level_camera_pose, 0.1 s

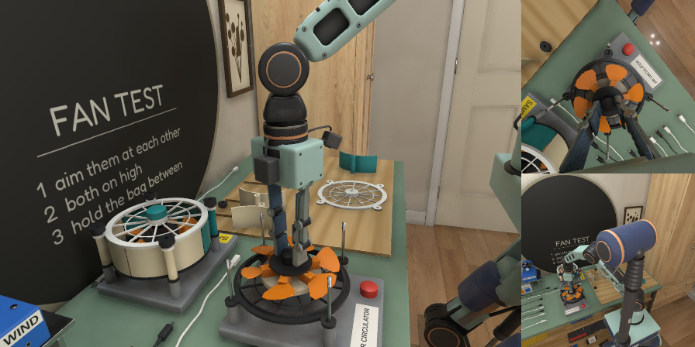R 28 313 478, 0 100 0, 66 0 -75, 31. Base. Camera 442, -2 36 93, 100 6 0
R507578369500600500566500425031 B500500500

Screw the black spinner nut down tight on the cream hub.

R507579369500600500525500403000
